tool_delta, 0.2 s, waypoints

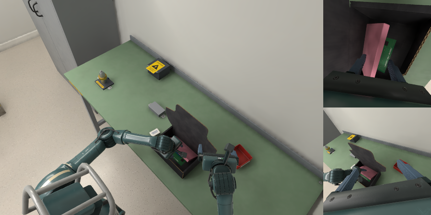R 210 788 407, 12 54 83, 99 -3 -12, 110. L 76 1074 547, 33 90 29, -66 44 -61, 62. Base. Camera 1136, 0 79 61, 100 0 0

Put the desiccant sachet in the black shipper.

R500500500 L499508507486500500500 B500500500
